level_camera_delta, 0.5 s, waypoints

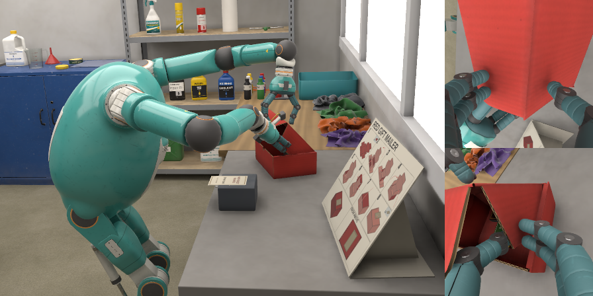R 180 539 1722, 52 59 62, 46 42 -78, 4, tips 0 -11 147, 12 8 147, -12 11 147. L 176 470 1782, -13 98 -17, 97 16 18, 70, tips 0 44 145, 12 -43 146, -12 -43 147. Base. Camera 1463, -1 30 95, 100 4 0

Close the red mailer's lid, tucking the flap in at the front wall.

R500497501501500501527t500483499i500516500m500515500 L500505500500500500500t500500500i500501502m500499500 B500500500
